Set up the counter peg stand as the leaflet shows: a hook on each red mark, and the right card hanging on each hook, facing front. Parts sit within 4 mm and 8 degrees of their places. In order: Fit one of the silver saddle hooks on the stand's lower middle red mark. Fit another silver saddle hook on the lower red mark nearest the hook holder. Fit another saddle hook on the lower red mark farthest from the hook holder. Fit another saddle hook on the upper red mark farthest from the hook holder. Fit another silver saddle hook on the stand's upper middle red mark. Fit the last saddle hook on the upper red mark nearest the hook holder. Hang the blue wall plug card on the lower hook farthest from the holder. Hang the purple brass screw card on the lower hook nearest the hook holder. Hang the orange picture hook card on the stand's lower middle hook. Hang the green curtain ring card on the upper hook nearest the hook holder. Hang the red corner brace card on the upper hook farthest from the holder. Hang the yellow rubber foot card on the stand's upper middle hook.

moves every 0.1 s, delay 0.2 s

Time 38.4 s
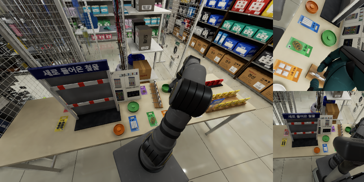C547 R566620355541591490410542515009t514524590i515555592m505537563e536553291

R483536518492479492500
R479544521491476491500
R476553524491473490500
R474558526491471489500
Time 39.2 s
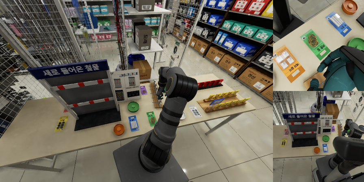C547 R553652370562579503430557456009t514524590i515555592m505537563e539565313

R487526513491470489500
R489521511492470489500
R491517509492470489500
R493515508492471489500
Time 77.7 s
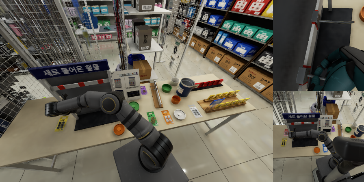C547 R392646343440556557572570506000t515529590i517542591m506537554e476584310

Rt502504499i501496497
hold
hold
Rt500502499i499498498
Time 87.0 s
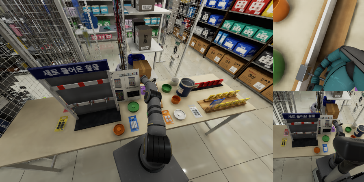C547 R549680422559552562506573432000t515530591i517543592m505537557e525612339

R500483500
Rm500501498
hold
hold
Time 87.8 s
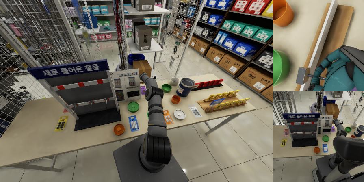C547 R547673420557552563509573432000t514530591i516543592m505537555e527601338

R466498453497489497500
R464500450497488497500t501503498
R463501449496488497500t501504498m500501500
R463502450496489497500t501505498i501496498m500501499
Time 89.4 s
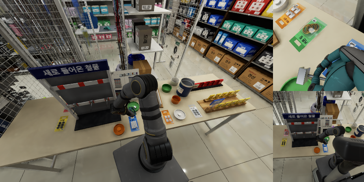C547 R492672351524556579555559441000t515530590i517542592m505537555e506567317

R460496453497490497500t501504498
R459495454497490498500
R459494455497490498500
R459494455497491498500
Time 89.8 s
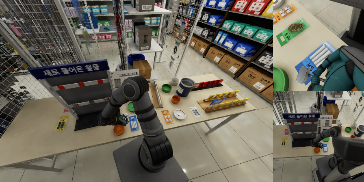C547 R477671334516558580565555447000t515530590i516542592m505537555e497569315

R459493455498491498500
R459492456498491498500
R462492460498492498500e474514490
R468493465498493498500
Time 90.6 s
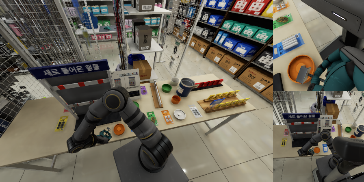C547 R452666308504561579576550458000t515530590i516542591m505537555e481576308

hold
B501500500
B509497500
B523492500
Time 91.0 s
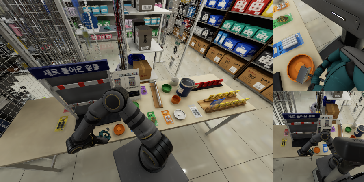C547 R452667308504562579576549458000t515530590i516542591m505537555e481576308

B538488500
B546486501
B546485501
B539487500
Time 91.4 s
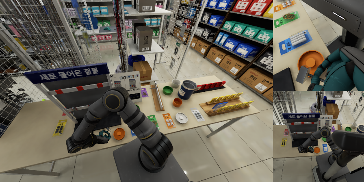C547 R452667308504562579576549458000t515530590i516542591m505537555e481576308

B525492500
hold
hold
hold
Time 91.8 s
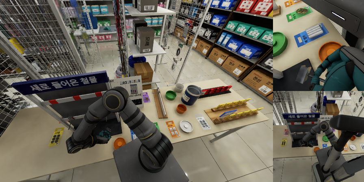C547 R452667307504562578576549458000t515530590i516542591m505537555e481576307

hold
hold
hold
hold
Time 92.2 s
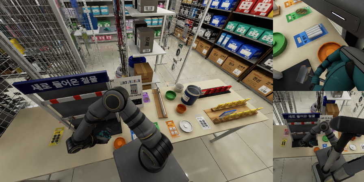C547 R452667308504562579576549458000t515530590i516542591m505537555e481576308

R493485495498495502500
R484469489497490504500
R476455485496485505500
R473449485496482506500
R471446488496480506500
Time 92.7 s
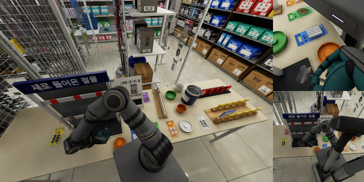C547 R450662306498563578577550461000t515530590i516542591m505537555e483573307

R469445493497480506500
R467445499499480506500
R466446504500480507500e515487493
R465447505501481507500
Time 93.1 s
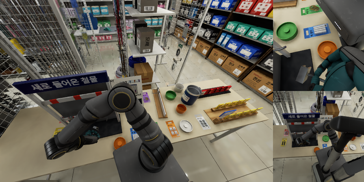C547 R438643301476566571581554477000t515530590i516542591m505537555e490564302

R464447504501483508500
R463448501501484508500
R462448500500485508500
R462449500500486508500
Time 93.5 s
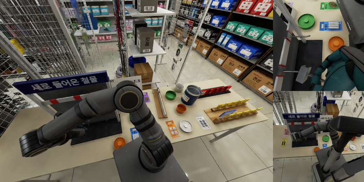C547 R422622302452562562578562498000t515530590i516542591m505537555e494560298

R461451503499487508500
R463457511499488507500
R466465519499490506500
R474477526500493505500
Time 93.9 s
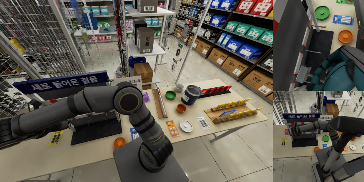C547 R410605301438558553572568509000t515530590i516542591m505537555e493560297

R483488526500496504500
R492496519500498502500
hold
R500499504
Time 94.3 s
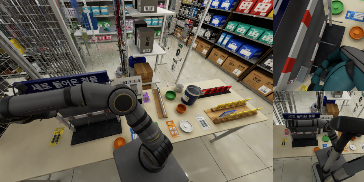C547 R398596309430555545567573515000t515530590i516542591m505537555e489563299

hold
R501499501
hold
hold
hold
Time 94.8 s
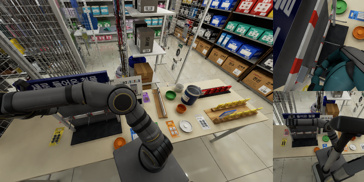C547 R398596311429555545567573516000t515530590i516542591m505537555e488564299

R502499501
hold
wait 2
R502506490502498499500e500501501
R504514480504496498500
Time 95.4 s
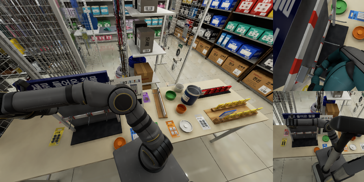C547 R398595311429555545566573516000t515530590i516542591m505537555e489563299

R503528475508492495500t499504498i501496498
R501540477511489493500
R500554480515485491500
R500562481517483490500
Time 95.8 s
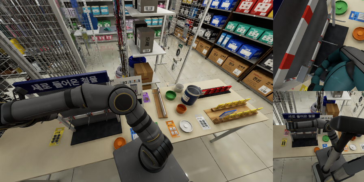C547 R399602304429554544568569525000t515530590i516542592m505537555e488564298

R502566480518481489500e480514497
R504567478518481488500e477518496
R507567477517480488500e475521494
R508567477517480489500e474523491
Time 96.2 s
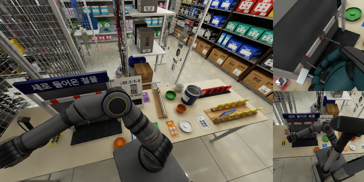C547 R399625296426554540567552553000t514530590i517542592m505537555e481568297

R509568479517478489500e473525490
R508568482517478489500e472529488
R507567487516478489500e473532488
R505564491515478489500e476534489
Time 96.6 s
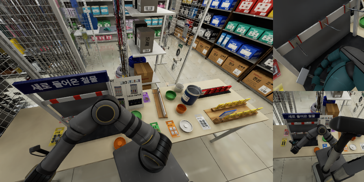C547 R401649288425557533556528578000t514530590i517542592m505537555e471577293

R504558495512481491500e480532490
R502550498510485493500e483530491
R501541500507490495500e487526493
R501532501504493497500e490523495
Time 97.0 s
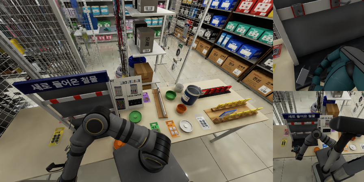C547 R403672284425561525536506593000t514530590i517542592m505537555e463589289

R501519501
R501508501
Rt501504498
hold
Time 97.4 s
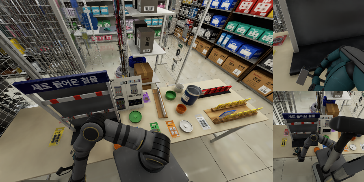C547 R403683284425563522528500596000t514530590i517542592m505537555e461595288

hold
hold
hold
R500499501
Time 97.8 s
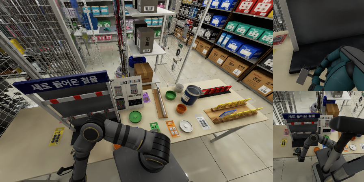C547 R402683284425563522528500596000t514530590i517542592m505537555e461595288

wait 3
R501503501500500497500t502504499i500497498
R501507501499500495500t502503499
R501510501498500494500i500498498m500500501
R501510501498500494500m500500502
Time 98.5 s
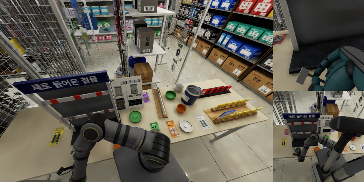C547 R403684284427564522528500596000t514530591i516542592m505537555e461595288

R501510501498500494500t501502499
R501509501499500495500t500502499i500498499m500499502
R500506501500500501500
R501504500502500508500
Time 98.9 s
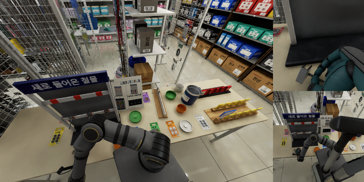C547 R403688284432570520528500596000t515530591i516543592m506537556e460597288

R501502500504500514500m500500501
R502501500505500517500
R501500500505500518500
R501501501505500517500
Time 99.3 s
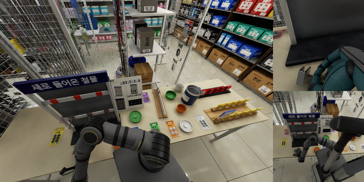C547 R403689284423560523528500596000t515530591i516543592m506536558e459600286

R501501501505500516500e496518493
R501501500504500513500
R501500501502500508500
R500499501501500504500
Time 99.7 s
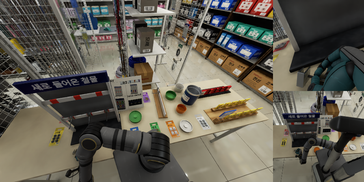C547 R402689285414544526528500596000t515530591i516543592m506536558e458604283

hold
hold
Ri500497498m500500501
R501499500t500504498i501496497m500500499
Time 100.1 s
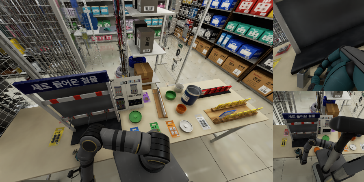C547 R402689285412539526528500596000t515530591i516543592m506536558e457607282

R501494500m500501498
R501487500i501495497m500500498
R501479501i501496498m500501498
R501474501t500503499i500497499m500500499
R501480501m500500501
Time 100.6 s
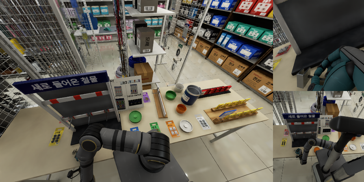C547 R403687284412539526528500596000t515530591i516543592m506537556e458603283

hold
Ri501497498
R500499501
hold
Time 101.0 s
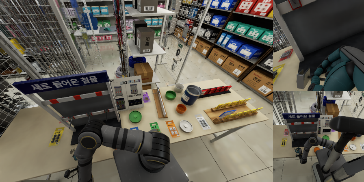C547 R403681284412539526528500596000t515530591i516543592m506537556e459599283

R500497501
R500486502498501501500
R500471502496503503500e508478509
R500457504491506506500e513467514
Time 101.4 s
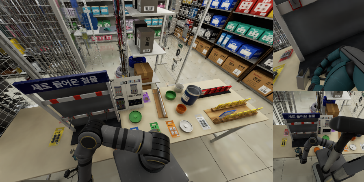C547 R403681284412539526528500596000t515530591i517542592m506537557e459599283

R500447507487510508500e519461517
R499438509482514511500e525455519
R499433511479517513500e531454518
R499430511477518514500e535456517
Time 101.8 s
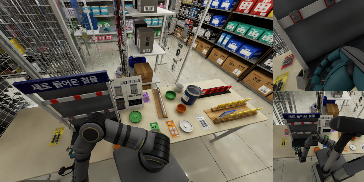C547 R402665286411536529536514592000t515530591i517542592m506537557e465585289

R499430512476519514500t501503498e538460514
R499430511475519515500t501504498i500496498e539464511
R499429512475519515500i500496497m500500499e538468507
R498429512476519515500i501495497m500500498e535473504
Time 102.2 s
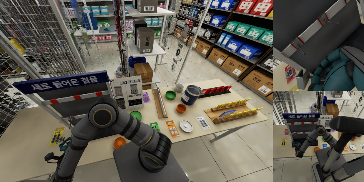C547 R402639290414531540550546573000t515530591i517542592m506537557e479569294

R498430513476519515500e532479503
R497433515476518514500e527484503
R497436519477517514500e522489504
R495447527481514512500
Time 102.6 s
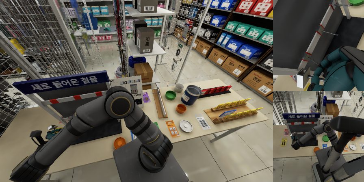C547 R401614294419529551553574542000t515530591i517542592m506537555e491561296

R493461534486511509500
R493478537491507506500
R493490533495504503500
R496497522
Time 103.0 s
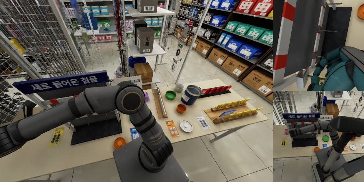C547 R399596304424531557546587515000t515530591i518542592m506537555e495560298

hold
hold
hold
R501499501498500504500
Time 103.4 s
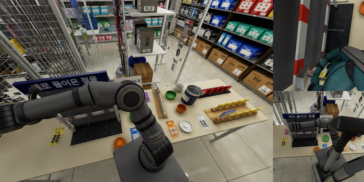C547 R397595311425531558545588511000t515530591i518542592m506537555e495560300

R502499501496500507500
R503499501494500510500
R503499500492500512500
R502499500491499513500
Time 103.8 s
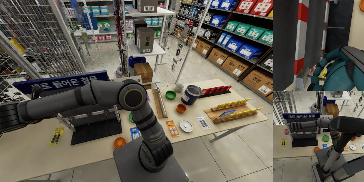C547 R398595311423528557539592508000t515530591i518542592m506537555e498559300

R502499500491499514500e520496506
R502499500491499513500
R502499500492500512500
R502499501494500510500t501505497m500501499
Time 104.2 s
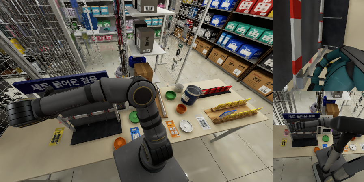C547 R398594310418521554523597497000t515530591i518542592m506537555e505557302

R502499500495499508500
R501499501
hold
hold
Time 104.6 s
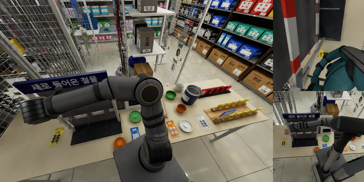C547 R398594310416516552513599491000t516530591i518542592m506538554e508557302

R498501511501499495500
R497502521503499491500
R496503523503499492500
R497503518
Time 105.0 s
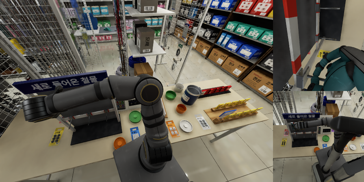C547 R398594312416518551516598491000t516530591i518542592m506538554e509557303

R499501509500500499500
hold
hold
hold
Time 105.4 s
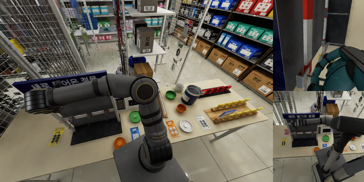C547 R397595318417522551521598493000t516530591i518542592m506538554e506559306

R501500502501500500500
R501501502501499499500
R501504502
R501507501
R501510501
R501512501
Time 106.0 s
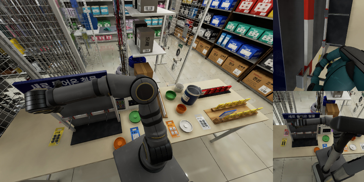C547 R397596318417522551522597494000t516530591i518542592m506538554e506559306

R501511500
R501508500
hold
R501501501
